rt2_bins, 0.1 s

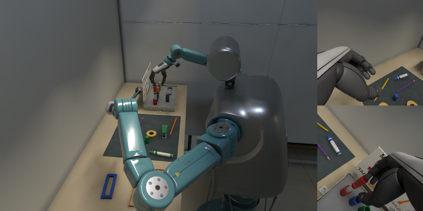R 580 -343 172, 2 1 -100, 91 42 2, 31, tips 15 24 124, 21 70 125, 4 70 125. L 520 178 269, -1 -71 -71, -100 1 0, 29, tips 15 -25 124, 21 -69 126, 4 -69 125. Base. Camera 75 876 776, 33 -80 -50, -93 -38 -1

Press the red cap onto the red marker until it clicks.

0 130 130 131 128 128 128 170 128 128 128 128 128 128 128 128 128 128 128 128 128 128 128 179 128 128 128 128 128 128 128 128 128 128 128 128
